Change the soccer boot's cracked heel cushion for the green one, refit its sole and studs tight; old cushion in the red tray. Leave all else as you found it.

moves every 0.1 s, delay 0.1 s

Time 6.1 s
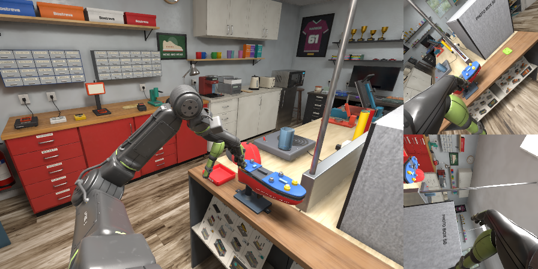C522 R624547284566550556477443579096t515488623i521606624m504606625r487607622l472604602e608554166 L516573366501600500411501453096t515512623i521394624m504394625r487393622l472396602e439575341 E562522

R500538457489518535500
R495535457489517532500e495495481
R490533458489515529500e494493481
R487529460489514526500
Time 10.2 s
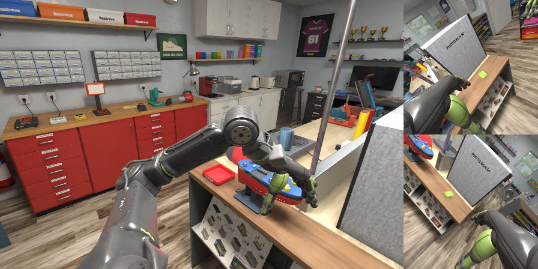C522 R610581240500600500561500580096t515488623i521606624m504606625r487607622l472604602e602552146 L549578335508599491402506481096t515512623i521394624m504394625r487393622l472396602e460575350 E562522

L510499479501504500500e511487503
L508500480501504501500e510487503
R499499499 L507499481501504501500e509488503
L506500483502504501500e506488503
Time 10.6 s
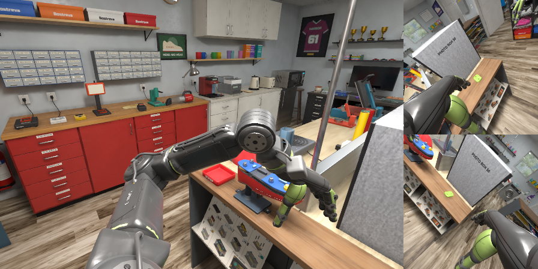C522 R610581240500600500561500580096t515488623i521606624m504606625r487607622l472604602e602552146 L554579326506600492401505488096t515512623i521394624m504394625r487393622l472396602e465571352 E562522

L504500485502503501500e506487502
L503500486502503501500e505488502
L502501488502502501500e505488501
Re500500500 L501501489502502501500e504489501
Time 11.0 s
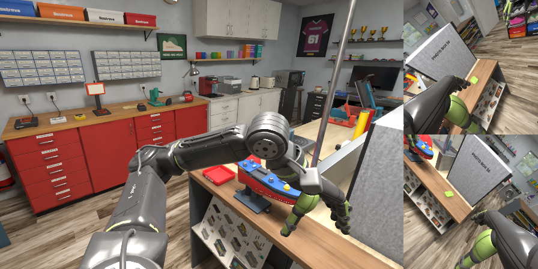C522 R610581240500600500561500580096t515488623i521606624m504606625r487607622l472604602e602552146 L556579320503600495400503493096t515512623i521394624m504394625r487393622l472396602e468565353 E562522

L500501491e503490500
Re500500500 L500501492501501501500e503491500
L500500494502501501500e502491500
L499501495e502492499
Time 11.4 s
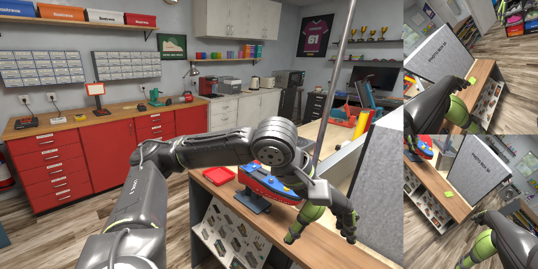C522 R610581240500600500561500580096t515488623i521606624m504606625r487607622l472604602e602552146 L556580317502600498400502495096t515512623i521394624m504394625r487393622l472396602e470561353 E562522

L499500495501500501500e501493500
L498500496501500501500e501494500
Le500497500
L499500498
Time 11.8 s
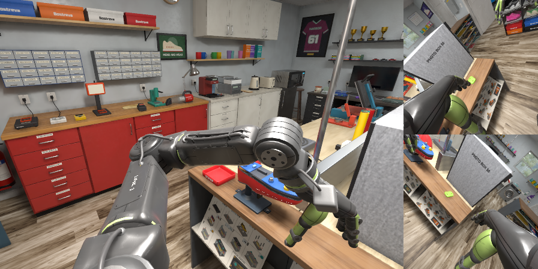C522 R610581240500600500561500580096t515488623i521606624m504606625r487607622l472604602e602552146 L556581316500600499400500495096t515512623i521394624m504394625r487393622l472396602e470558353 E562522

hold
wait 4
L499498499
hold
hold
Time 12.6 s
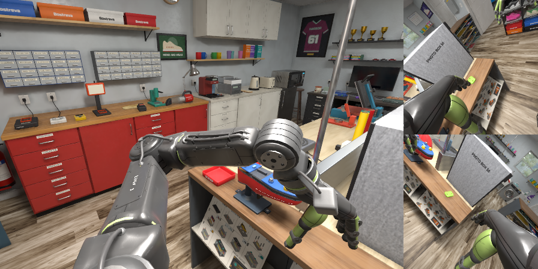C522 R610581240500600500561500580096t515488623i521606624m504606625r487607622l472604602e602552146 L556581315500600499400500495096t515512623i521394624m504394625r487393622l472396602e470558353 E562522

hold
B501502500
B503507501
B506514503
L498500502 B509522505
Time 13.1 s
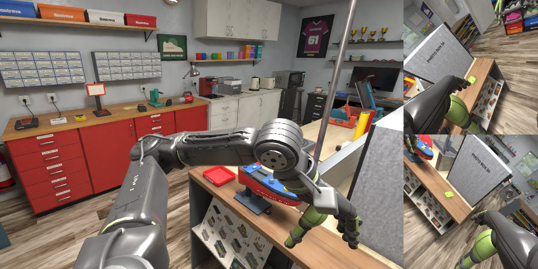C522 R610581240500600500561500580096t515488623i521606624m504606625r487607622l472604602e602552146 L556581316500600500400500495096t515512623i521394624m504394625r487393622l472396602e470558353 E562522

L498500504500500500500 B512529506
L498500504 B515536507
B517542508
B519546509
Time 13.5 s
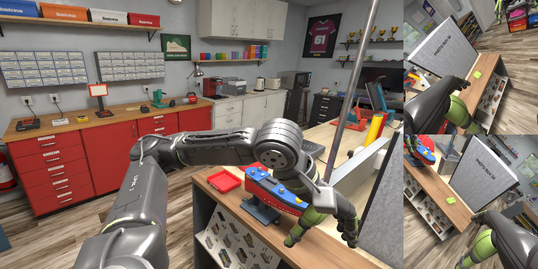C522 R610581240500600500561500580096t515488623i521606624m504606625r487607622l472604602e602552144 L556581316500600500400500495096t515512623i521394624m504394625r487393622l472396602e470558351 E562522

B521551510
B522555511
B524559512
B525561513
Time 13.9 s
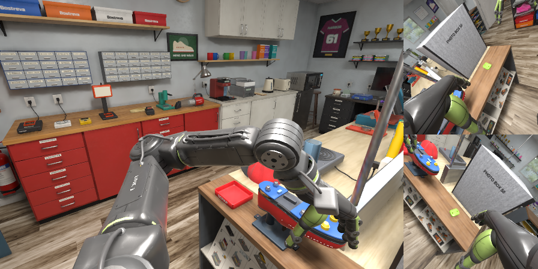C522 R610581240500600500561500580096t515488623i521606624m504606625r487607622l472604602e602552143 L556581316500600500400500495096t515512623i521394624m504394625r487393622l472396602e471557350 E562522

B526563513
B526565513
B526564512
B526564512
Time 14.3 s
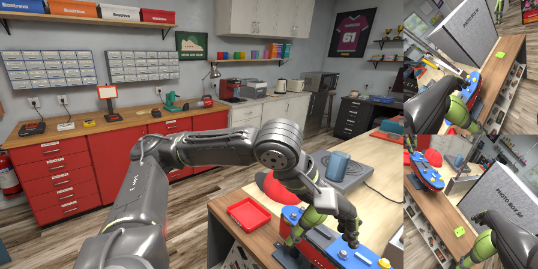C522 R610581240500600500561500580096t515488623i521606624m504606625r487607622l472604602e602552142 L556581315500600500400500495096t515512623i521394624m504394625r487393622l472396602e471557349 E562522

B525562512
B524560512
L499499498 B523556512
B522552511
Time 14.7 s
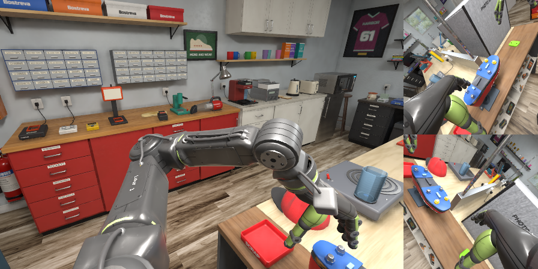C523 R610581240500600500561500580096t515488623i521606624m504606625r487607622l472604602e602552142 L556581315500600500400500495096t515512623i521394624m504394625r487393622l472396602e471557349 E562522

B520548510
B517543508
B515537507
B512530506
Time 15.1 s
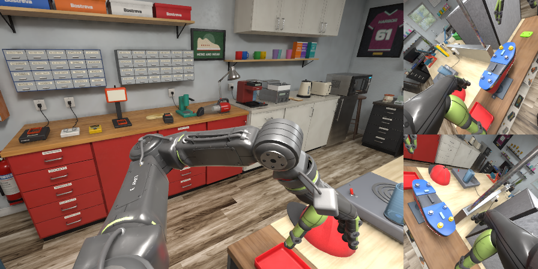C523 R610581239500600499561500580096t515488623i521606624m504606625r487607622l472604602e602552145 L556581315500600500400500495096t515512623i521394624m504394625r487393622l472396602e470557352 E562522

B510523505
B507517503
B504510502
hold
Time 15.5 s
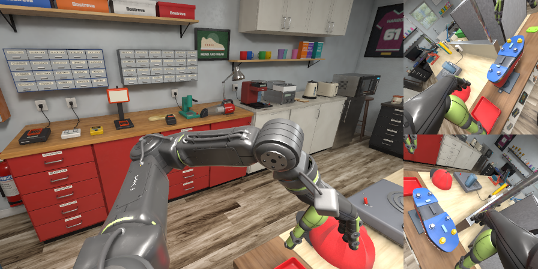C523 R610581239500600500561500580096t515488623i521606624m504606625r487607622l472604602e602552144 L556581315500600500400500495096t515512623i521394624m504394625r487393622l472396602e471557351 E562522

hold
hold
hold
hold
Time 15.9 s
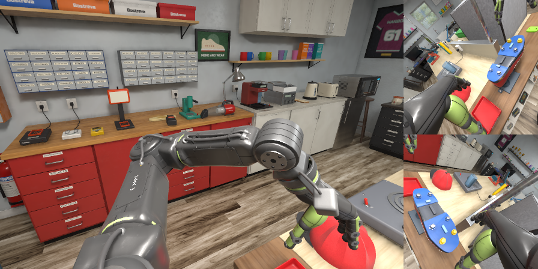C522 R610581240500600500561500580096t515488623i521606624m504606625r487607622l472604602e602552146 L556581315500600500400500495096t515512623i521394624m504394625r487393622l472396602e470557353 E562522

hold
E488505
E463517
E430531
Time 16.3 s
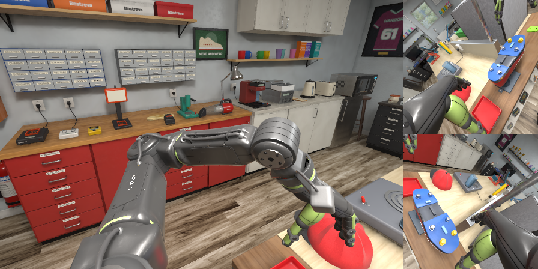C523 R610581243500600500559500581096t515488623i521606624m504606625r487607622l472604602e604552148 L554581317500600500400500493096t515512623i521394624m504394625r487393622l472396602e467557352 E561523

E398546
E373557
E360563
E359563
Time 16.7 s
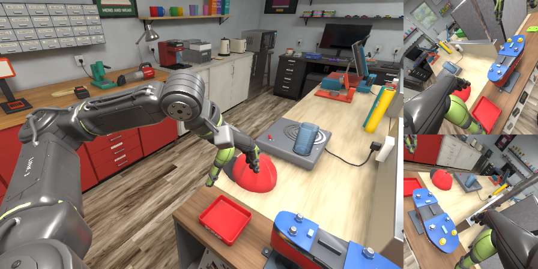C534 R591576288500600500519500598096t515488623i521606624m504606625r487607622l472604602e626547201 L509576332500600500413500451096t515512623i521394624m504394625r487393622l472396602e416552327 E536534

E371558
E395547
E428532
hold
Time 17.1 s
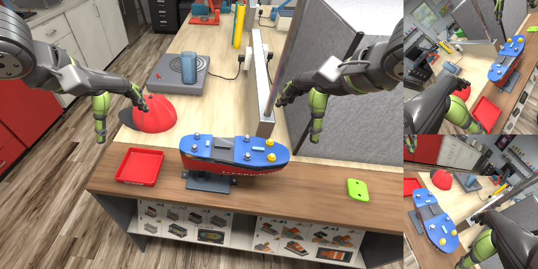C548 R546570329500600500466500594096t515488623i521606624m504606625r487607622l472604602e620541271 L453570324500600500450500413096t515512623i521394624m504394625r487393622l472396602e375546272 E505548

hold
hold
hold
hold
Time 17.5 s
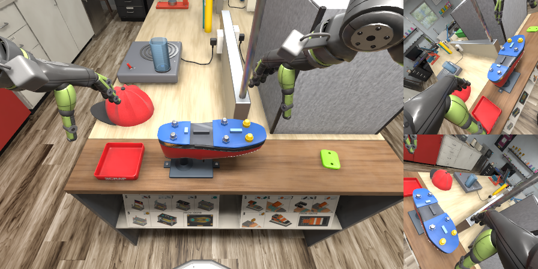C550 R537569333500600500457500591096t515488623i521606624m504606625r487607622l472604602e616540282 L444569320500600500458500409096t515512623i521394624m504394625r487393622l472396602e371545261 E500550

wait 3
Li501500500r500508501l500501501
Li502500500m501500500r500538496l502520507
Lm502500500r502563471l505552498
Li502500500r502553450l507562471
Lr502526452l505541452
